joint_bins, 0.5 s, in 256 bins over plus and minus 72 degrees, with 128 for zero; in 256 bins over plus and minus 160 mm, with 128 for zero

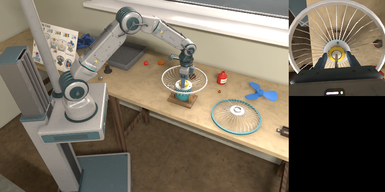R joints -25 46 -7 85 7 50 -142, 612 200 902, -1 0 -100, 39 92 -1, 64. Torso joints 536. Base. Camera 369 -856 1753, 1 75 -66, 100 -5 -5

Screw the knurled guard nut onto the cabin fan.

128 128 128 128 128 128 127 65 128 128 128 128
